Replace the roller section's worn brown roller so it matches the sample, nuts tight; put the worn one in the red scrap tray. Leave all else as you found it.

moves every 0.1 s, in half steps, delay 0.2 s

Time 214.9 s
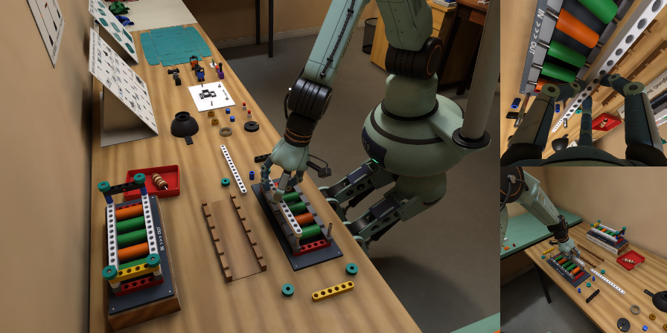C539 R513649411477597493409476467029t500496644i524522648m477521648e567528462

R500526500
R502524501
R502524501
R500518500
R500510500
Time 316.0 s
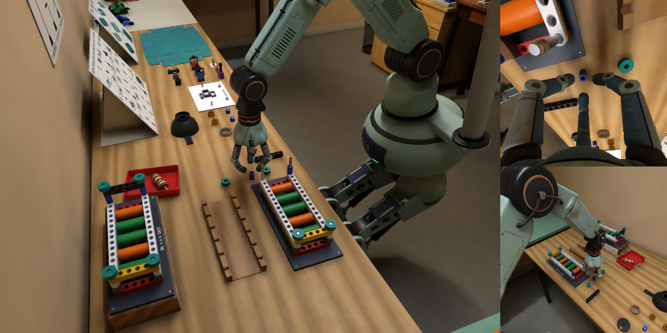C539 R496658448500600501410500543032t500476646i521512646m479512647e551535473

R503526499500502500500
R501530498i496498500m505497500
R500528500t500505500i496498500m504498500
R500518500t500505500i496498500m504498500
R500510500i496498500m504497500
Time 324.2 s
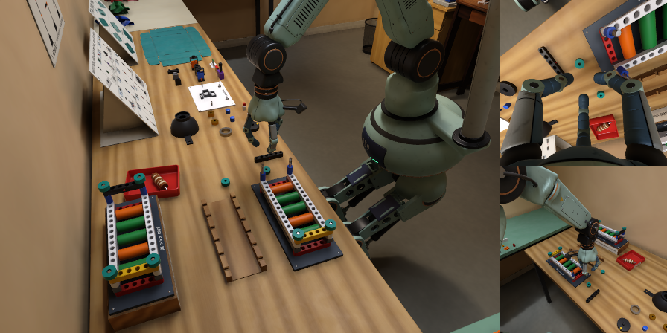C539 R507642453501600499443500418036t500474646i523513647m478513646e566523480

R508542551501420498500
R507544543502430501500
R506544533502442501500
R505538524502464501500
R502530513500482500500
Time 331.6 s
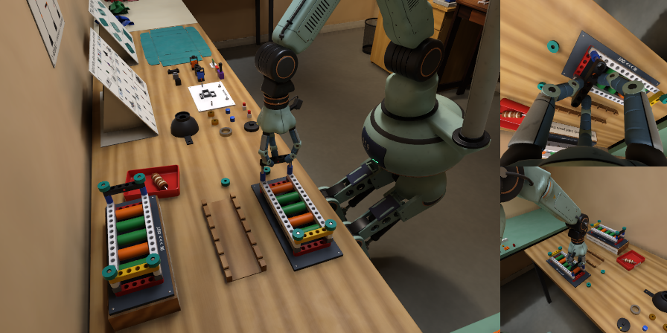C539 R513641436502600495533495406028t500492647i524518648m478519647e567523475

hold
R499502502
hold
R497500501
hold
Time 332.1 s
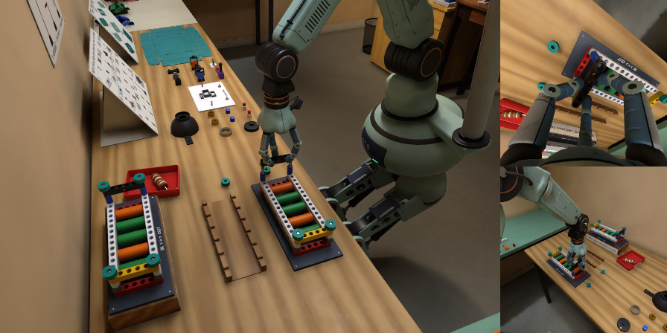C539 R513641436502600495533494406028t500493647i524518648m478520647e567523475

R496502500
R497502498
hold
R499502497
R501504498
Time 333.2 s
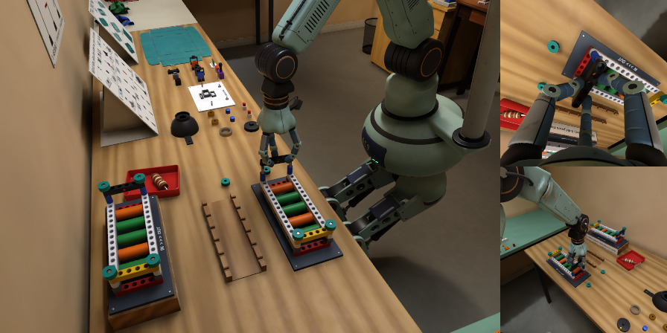C539 R513641436502600495533494406028t500493647i524519648m478519647e567523475

hold
R498498499
hold
hold
hold
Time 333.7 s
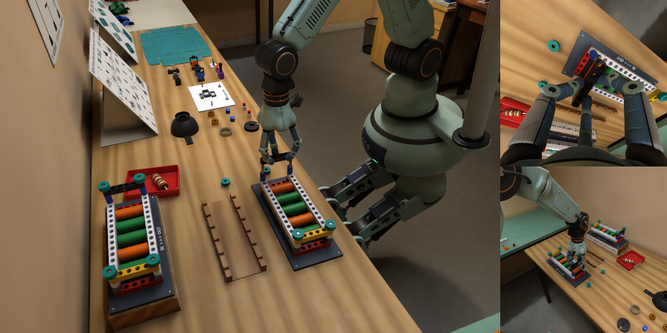C539 R513639436502600495533494406029t500493647i524519647m478520647e568522476

R500502500501502498500
R498506499500504496500
R498508499500504496500
R499510502
R500512500
R500500500
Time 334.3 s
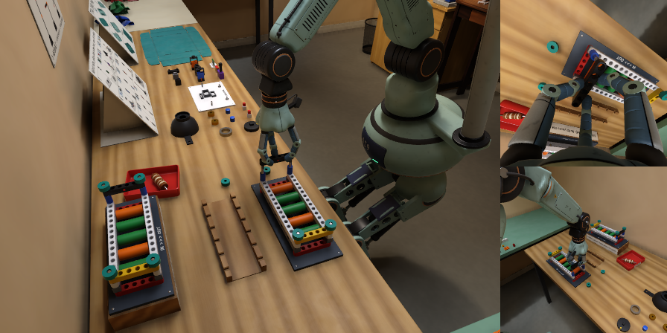C539 R513640436505600495530494405029t500493647i524519647m478520647e566523475

hold
hold
hold
hold
hold
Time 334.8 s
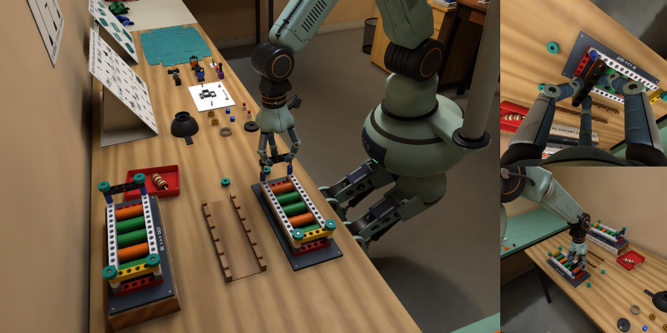C539 R513640436505600495530494405029t500493647i524519647m477520647e566524475

hold
R499500497
hold
R501500498
R503500499
R503500502
hold
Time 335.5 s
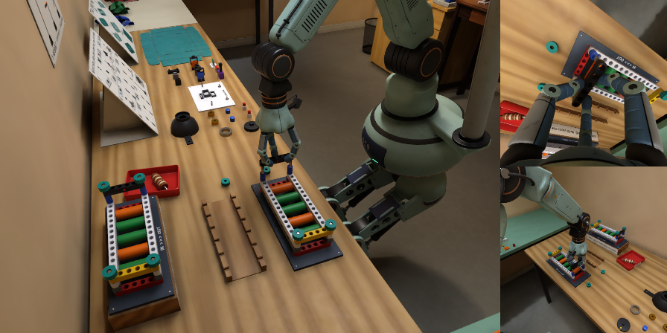C539 R513640435505600495530494405029t500493647i524519647m477520647e566524475

R501502503
R498502503
hold
R499500502
R497500501
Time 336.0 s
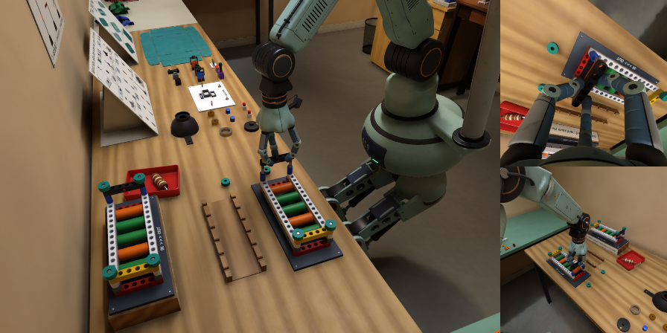C539 R513640436505600495530494405029t500493647i524519647m477520647e566523475

hold
R497500498
hold
R499500497
R501504498
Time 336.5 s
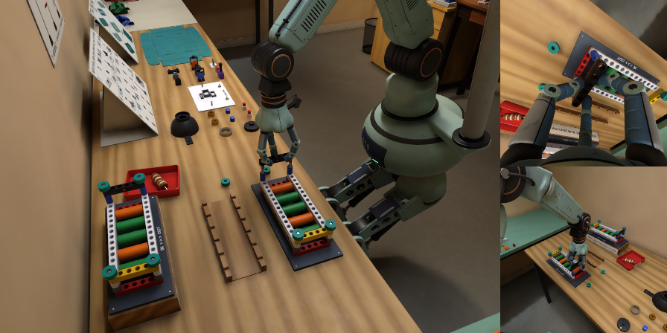C539 R512640436505600495530494405029t500493647i524519647m477520647e566524475

R503504499
hold
hold
hold
R500496500
R500492500
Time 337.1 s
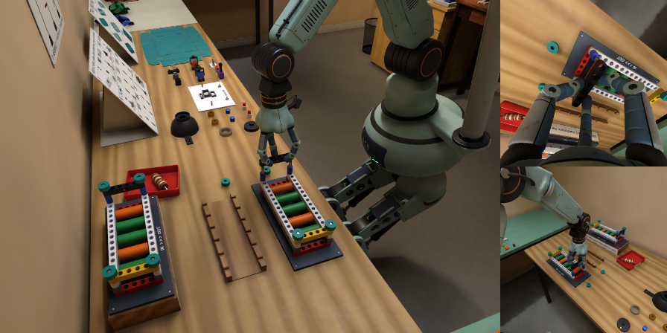C539 R513640436505600495530494405029t500493647i524519647m477520647e566524475

R500492500
hold
hold
hold
hold
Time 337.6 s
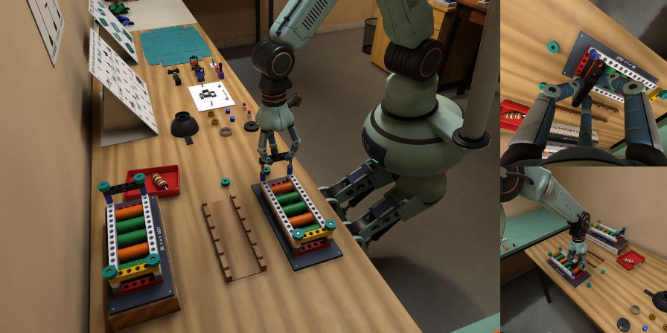C539 R513639436505600495530494405029t500493647i524519647m477520647e567523475

R502502501
R501504503501500505500
R501506503
R503510502501500503500
R501512503
R500512500
R500510500
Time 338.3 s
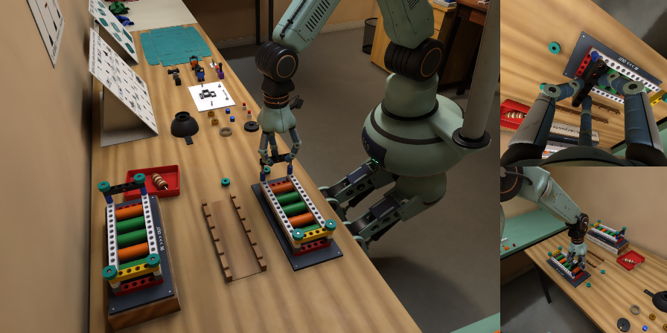C539 R513641436502600496530496405029t500493647i524519647m477520647e567523475

R500506500
hold
hold
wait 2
R500510500
R500518500
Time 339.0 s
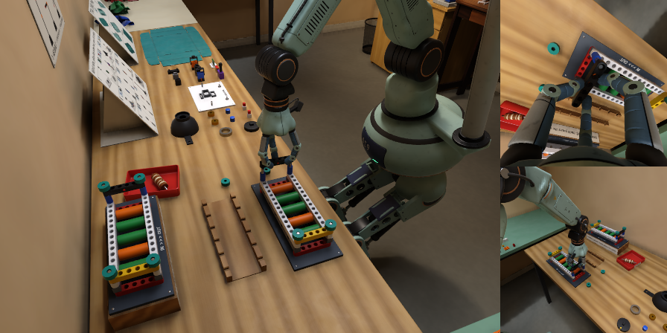C539 R513643436502600496530496405029t500493647i524519647m477520647e566524475

R500522500
R500520500
R500516500
R500508500
R500504500
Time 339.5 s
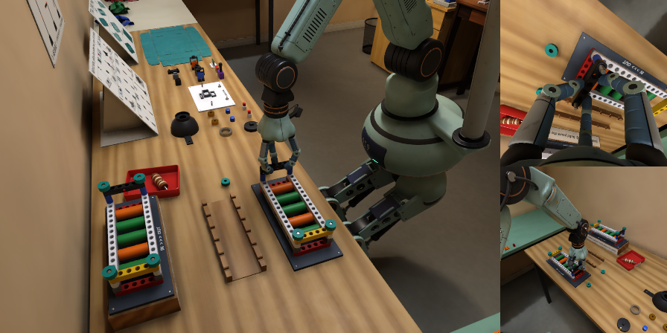C539 R513647436502600496530496405029t500493647i524519647m477520647e564525473

hold
hold
R501504498t500504498i500497500m500497500
Rt500499500i499500500m500499500
R501502498t500498500i502501500m498501500
R502502497t500496500i504502500m496502500
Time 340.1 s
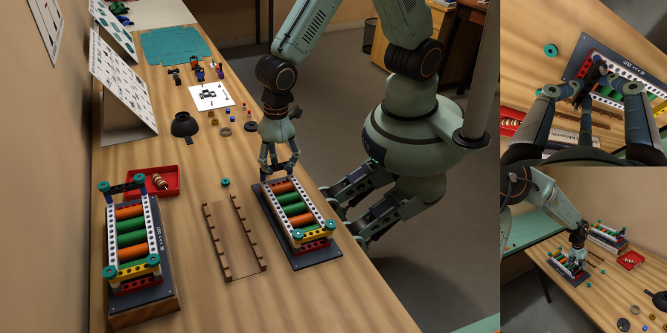C539 R513648436502600496530496405029t500493647i524519647m477520647e564526473

R502502497t500486500i509503500m491503500
R502502497t500479499i507500500m492500500
R501500494t500483499i502497500m497496500
R501500494t500493499i496494499m503494499
R501500494i493494499m507493499
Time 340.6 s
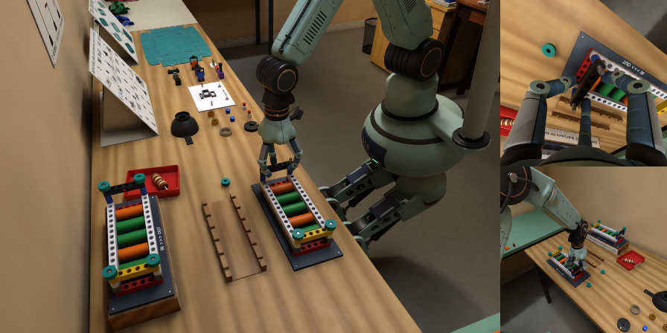C539 R513648435502600496530496405050t500476647i531521647m469522647e564526473

Rt500502500i493495499m507494499
R501498498m505496500
Ri498498500
R501500498
hold
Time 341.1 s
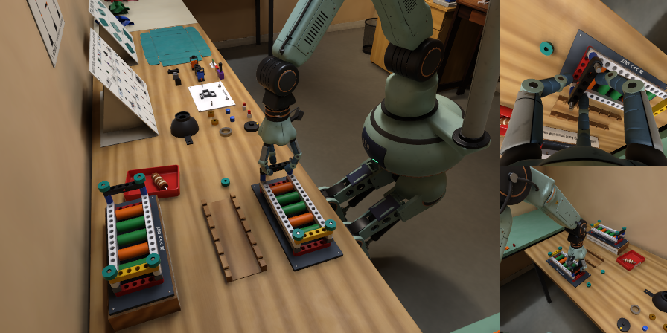C539 R513648434502600496530496405038t500473646i523514646m476514647e564526472

hold
R500486500t500497500i502501500m497501500
R500468500
R500454500
R499448502m499501500
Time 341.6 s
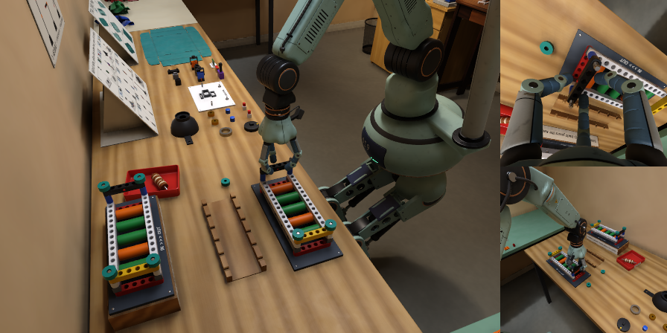C539 R514646434502600496530496405039t500472646i524514646m476514647e564525472

R498460508502498501500
R494480519
R485510538503500499500
R480536555504498500500
R479554562
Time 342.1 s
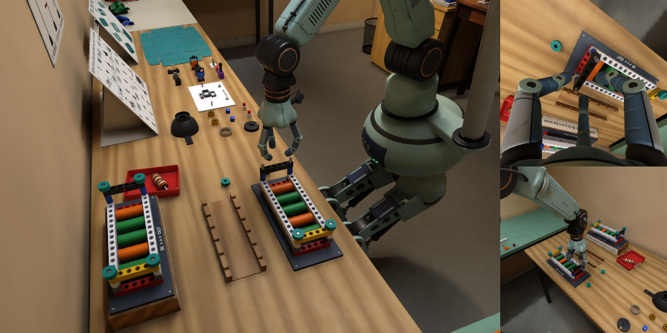C539 R513637437501600497531497405042t500470646i525515646m475515647e569522476

R480566560503498502500
R484570548503498502500
R487568534
R494554519502500501500
R498534508
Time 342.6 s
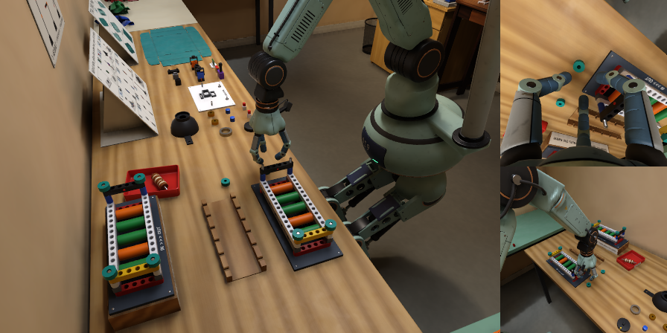C539 R507653452501600500533499406042t500470646i525515646m475515647e561526477

R501516503
hold
hold
hold
hold
hold
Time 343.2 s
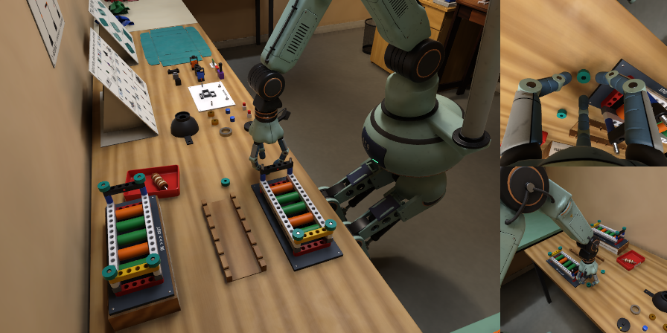C539 R507659453501600500533500406042t500470646i525515646m475515647e556530476

hold
R500512500t500504500i496498500m505497500
R501524498
R501528498t500504500i496498500
R500526500t500504500i496498500m505497500
R500520500t500504500i496498500m505497500
R500510500t500504500i496497500m505497500
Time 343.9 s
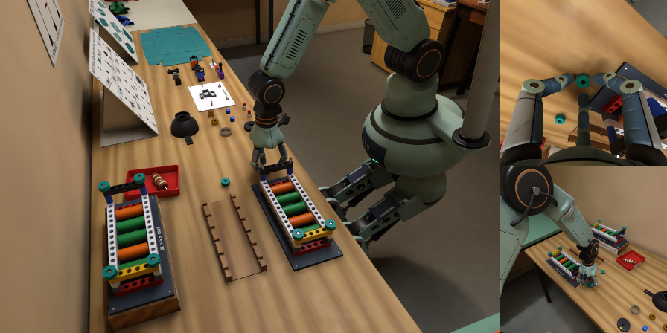C539 R507664453501600500533500406033t500475646i521513646m479512647e554532475

Rt500504500i496497500m505497500
Rt500504500i496497500m505497500
Rt500504500i496498500m505497500
Rt500502499i496498498m504497498
R500502500t500508496i489494494m512493493
Rt500514493i482489489m519489488
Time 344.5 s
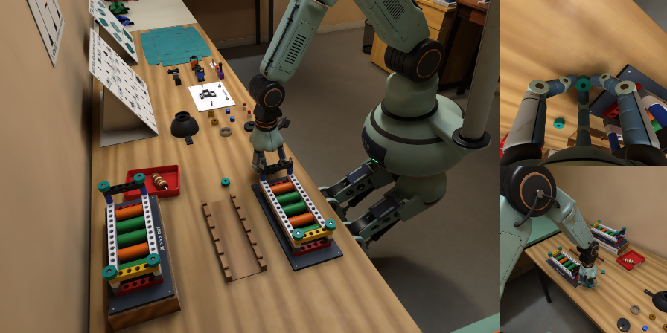C539 R507666453501600500533500406021t500480647i517510647m485509648e552534474

Rt500516492i480489488m520489487
hold
hold
R500484500502498501500
R503468499502494501500
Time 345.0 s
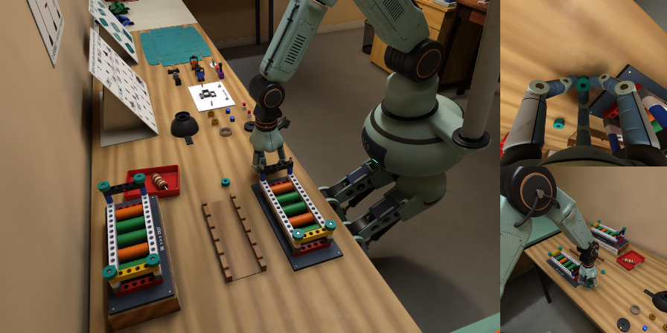C539 R507666453501600500533500406018t500481646i516509646m487507646e552534474

R509448492500478500500
R515436486500458500500
R521432480501442498500
R523436476501430498500
R526442475501424498500
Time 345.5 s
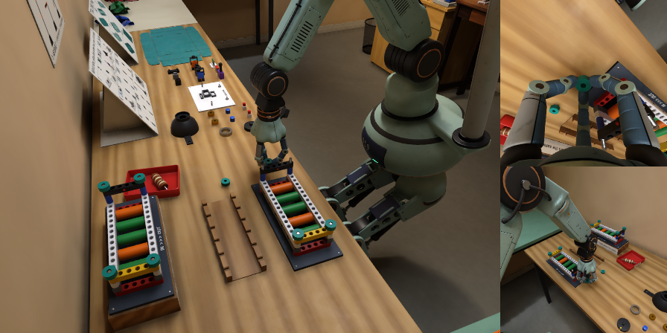C539 R509656452500600501549501413018t500481646i516509646m487507646e559528476

R528448475501422498500
R528452472498420499500
R527458474498420499500
R528464472501418498500
R528474472501418498500
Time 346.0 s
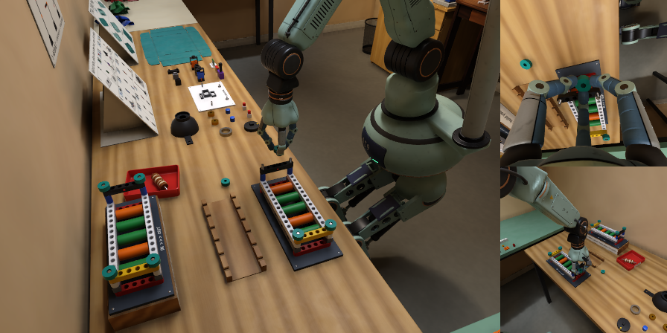C539 R516641445500600501594500466018t500481646i516509646m487507646e570520478

R523490476500428500500i481488488m519490488
R520506481500442500500
R513518489499464497500
R506522497499484497500
R501514498
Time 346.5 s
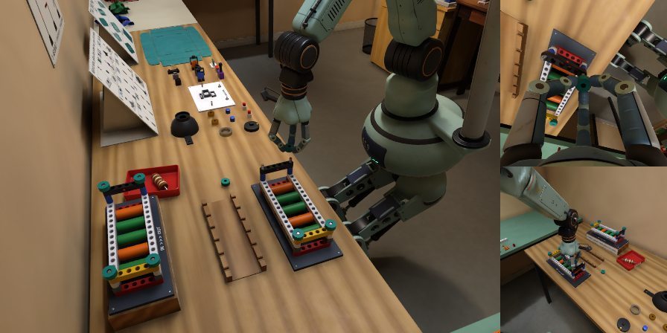C539 R523636438500600501594500534018t500481646i516509646m487507646e575518478

R500504500
R500500500499500502500
hold
hold
hold
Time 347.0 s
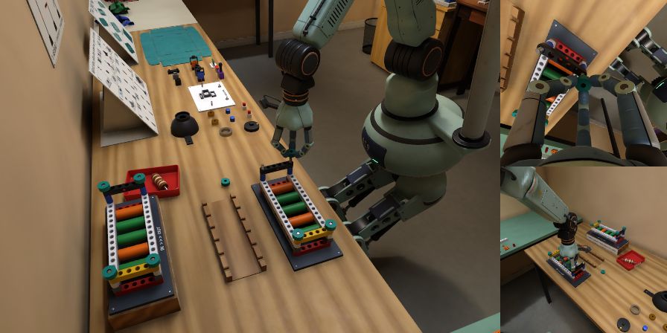C539 R524639438500600501591499541018t500481646i516508646m487507646e574519477

hold
R500502500
R500504500
R499508502
R499510502
R500512500
R500512500
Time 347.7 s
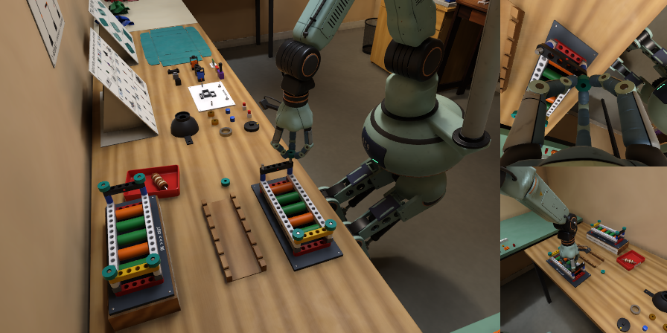C539 R523640438500600500591500541018t500481646i516508646m487507646e574519477

R500512500
R500510500
R500506500
hold
hold
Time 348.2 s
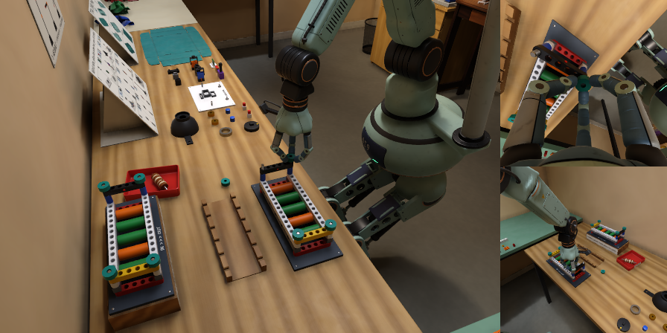C539 R523643438500600500591500541018t500481646i516508646m487508646e572520476

R500502500500528500500
R500500500500558500500
R498500499500586500500
R498502499500604500500
R498502499500612500500
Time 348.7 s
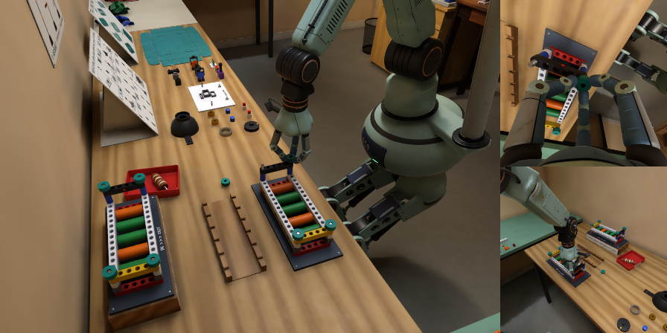C539 R523643438500600500599500513018t500481646i516508646m487508646e572520476

R497500501500612500500
R497500501500610500500
R497502501500612500500
R497502501500612500500
R497500501500610500500
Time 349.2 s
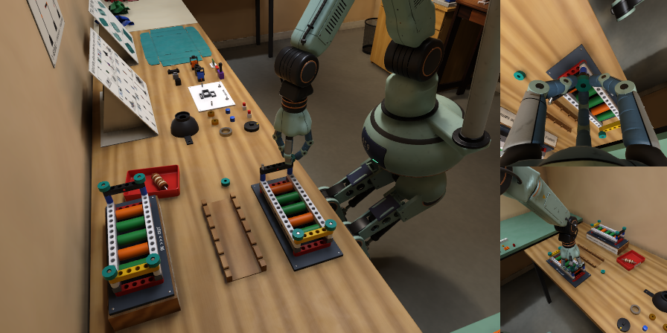C539 R523643437500600501561501421018t500481646i516508646m487508646e571520475

R499500502500612500500
R499502502500614500500
R499500502500612500500
R499500502499610502500
R501502503499612502500
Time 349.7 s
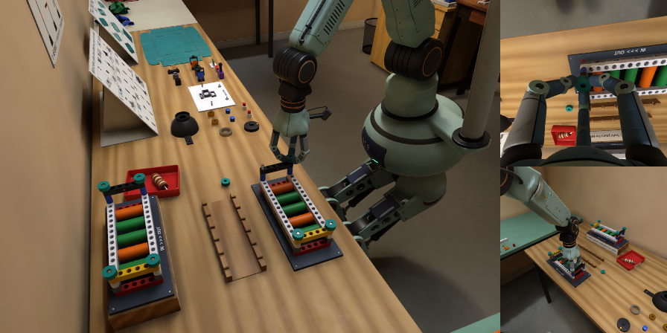C539 R522643438501600501461501408018t500481646i516508646m487508646e571521475

R501500503500612500500m518490489
R501500503500612500500
R501502503500612500500
R502500501499612502500
R502500501499612502500
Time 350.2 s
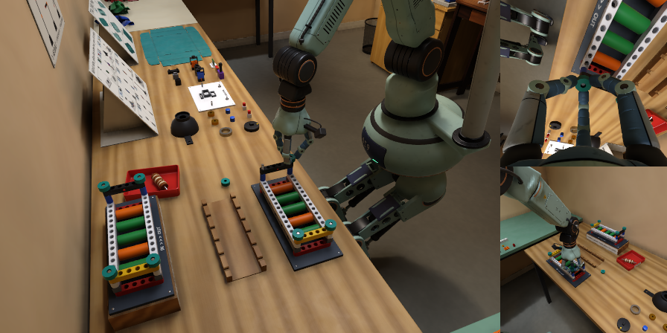C539 R522643439501600501401501489018t500481646i516508646m487508646e571521476

R502500501500612500500
R502500501500612500500
R503500499500612500500
R503500499500612500500
R501500498500612500500
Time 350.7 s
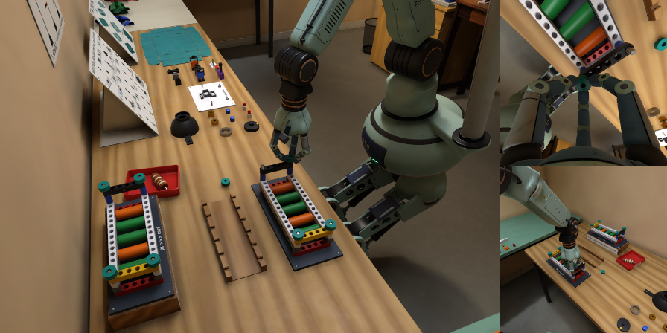C539 R523643439500600501442500581018t500481646i516508646m487508646e572520476

R501500498500614500500
R501500498500614500500
R501500498500604500500t501515493i480490488m517489489
R500500500502564501500
R500500500
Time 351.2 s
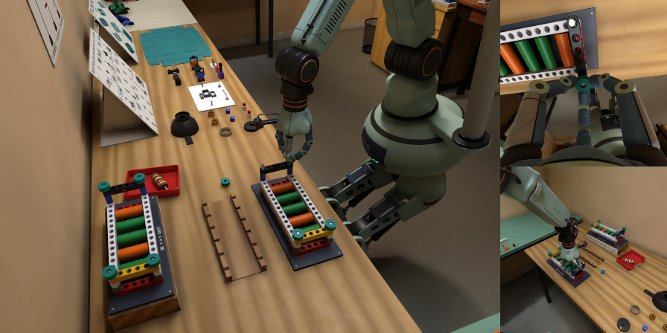C539 R523643438501600500542499591018t500481646i516508646m487508646e572520476

R500500500500504500500
hold
hold
R500500500500496500500t501511495i485492492m514493493
R500500500500494500500t500504499i495497498m505497498
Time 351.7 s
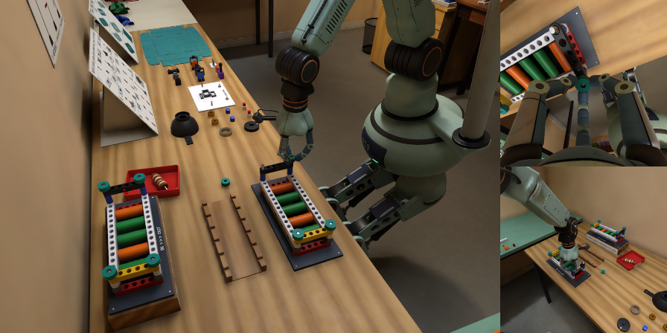C539 R523643438500600501559499581018t500481646i516509646m486507646e572520476

R500500500500486500500t500499500i501500500m499500500
R500500500500472500500t500497500i503501500m497501500
R500502500500438500500t500495500i504502500m496502500
R500502500500404500500
R500500500500388500500t500499500m498502500
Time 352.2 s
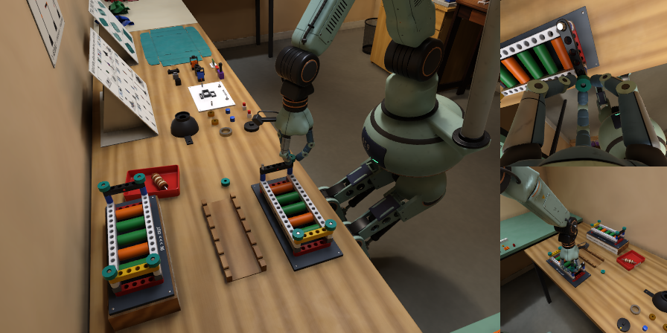C539 R523643438500600501543499590023t500479646i517510646m484508647e572520476

R500500500500386500500
R497500501500386500500t500501500i501501500m497503500
R497500501500384500500t500499500i501501500
R500500500501384498500i501501500
R500500500501386498500
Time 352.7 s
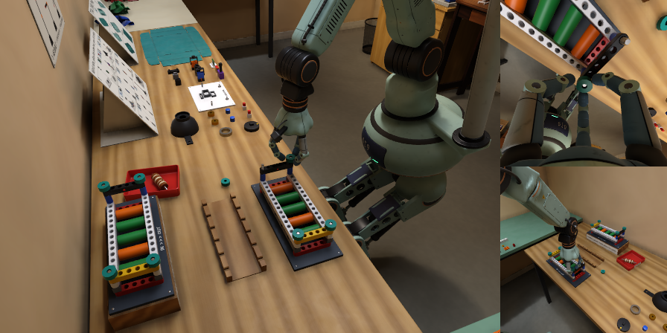C539 R523643438500600500443500582030t500477646i520512646m481511647e572520476

R498500499500386500500i501500500
R498500499500386500500
R500500500500386500500
R500500500500386500500
R500498500500386500500
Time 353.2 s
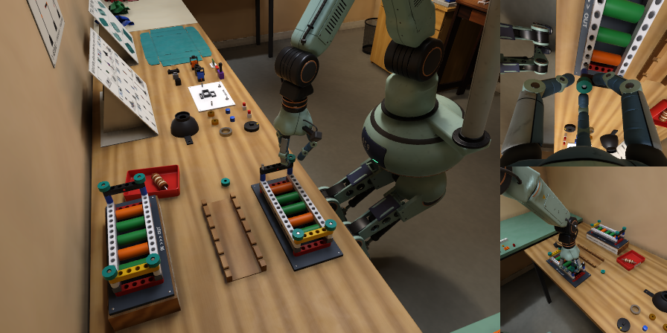C539 R523643438500600501401500487033t500475646i521512646m479512647e571520476

R500498500501384498500
R498500499501386498500
R498502499500386500500
R497500501500386500500
R499500502500384500500
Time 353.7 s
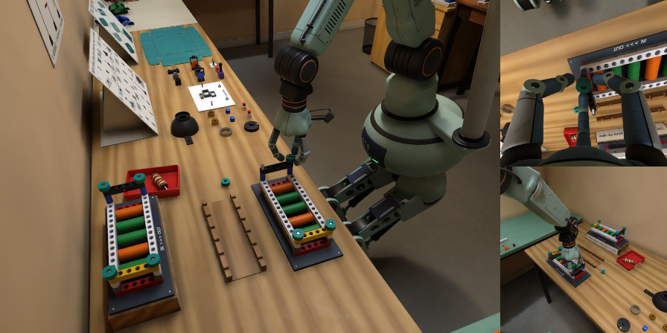C539 R523643438501600501464501407033t500475646i522512646m479512647e571520476

R500500500500384500500
R501500498500386500500
R500498500500386500500
R500500500500386500500
R500500500500386500500
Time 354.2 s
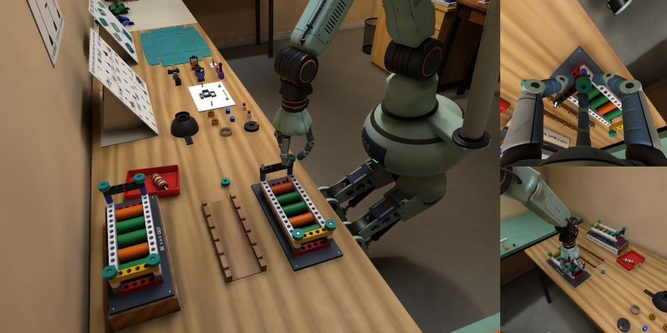C539 R523643438500600500566500425033t500475646i522512646m479512647e571520476

R500500500500384500500
R500500500500386500500
R500500500500394500500
R500500500500434500500
R500500500500476500500
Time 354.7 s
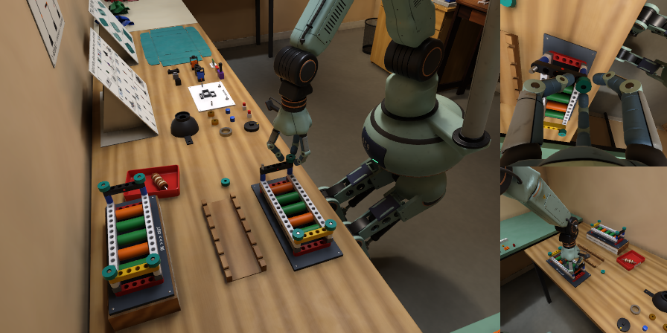C539 R523643438501600501597499523033t500475646i522512646m479512647e571520476

hold
hold
R500500500500504500500t500504500i496498500m505497500
R500500500500506500500
R500500500500506500500t500504500i496498500
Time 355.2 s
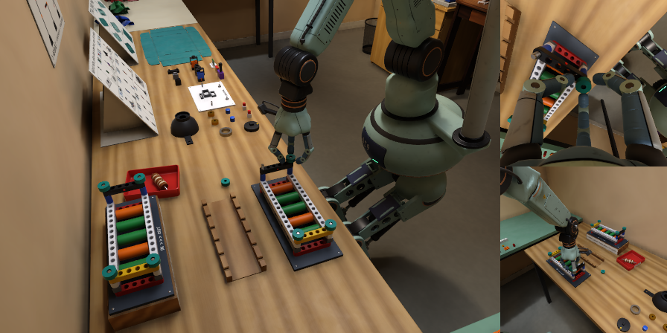C539 R523643438501600501591499541033t500475646i522512646m479512647e571520476

R500500500500508500500t500504500i496498500m505497499
R500500500500514500500t500504500i496498500m501500499
R500500500500528500500t500504500i496498500
R500500500500562500500t500502499i497498498m504497498
R500500500500596500500t500507497i490495495m512492495
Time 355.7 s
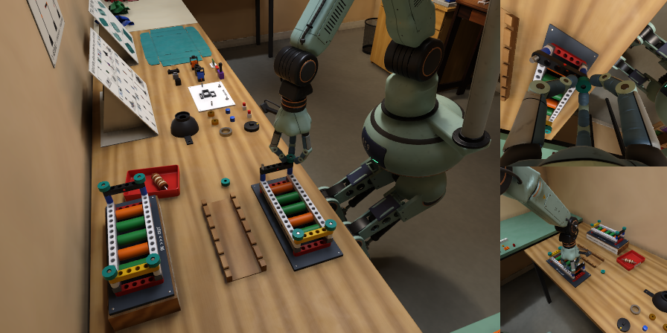C539 R523643438501600501595499531022t500481647i517509647m483510647e571520476

R500500500500610500500t500511494i485492491m517489491
R500500500500614500500t500513494i483491491m518488490
R500500500500614500500t500514493i481490489m518487489
R500498500502614501500t500514493m519487488
R499498502500616500500
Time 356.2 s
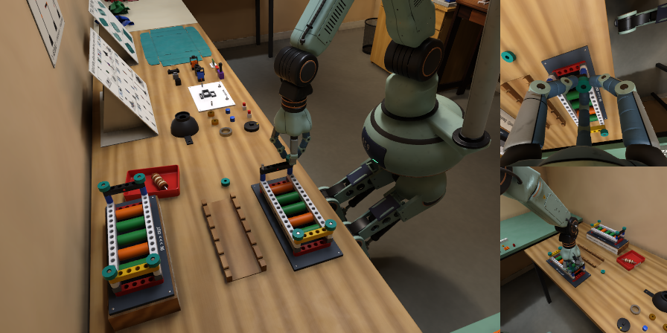C539 R523643438501600500582500443019t500482646i515509646m486510646e571520476

R499500502500616500500m518487488
R500498500500614500500
R500498500500614500500
R502498501500616500500
R502498501500614500500
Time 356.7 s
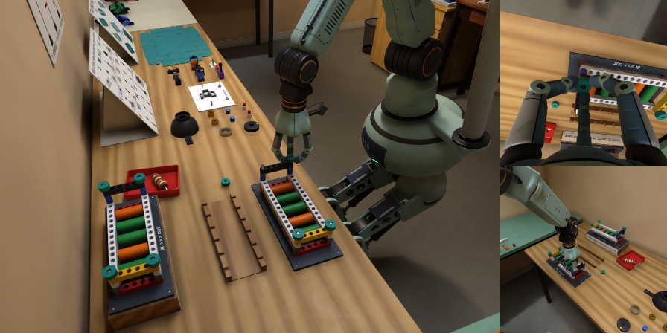C539 R523643438500600501488501401018t500482646i515509646m486509646e571520476

R500498500500614500500
R500498500500614500500m518486488
R500498500500614500500
R500498500500616500500
R500498500499616502500
